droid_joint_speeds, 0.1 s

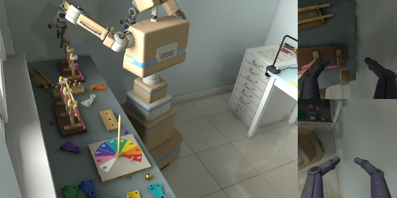R joints 133 6 -113 112 -65 9 -143, 420 -99 181, 37 -1 -93, 85 -40 34, 35, tips 0 -27 146, 0 25 146. L joints 127 35 -127 70 -69 20 -74, 550 403 195, 29 3 -96, 91 -31 27, 90, tips 0 53 146, 0 -53 147. Torso joints 378. Base. Camera -1153 1243 1051, 55 -59 -58, -68 -72 9

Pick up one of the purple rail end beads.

[0.00, 0.00, 0.00, 0.00, 0.00, 0.00, 0.00, 0.72, 0.000, 0.000, 0.000, 0.000, 0.000, 0.000, -0.18, 0.23, 0.16, -0.08, 0.12, -0.03, 0.42, 0.28, 0.000, 0.000, 0.000, 0.000, 0.000, 0.000, 0.000, 0.000, 0.000, 0.00]
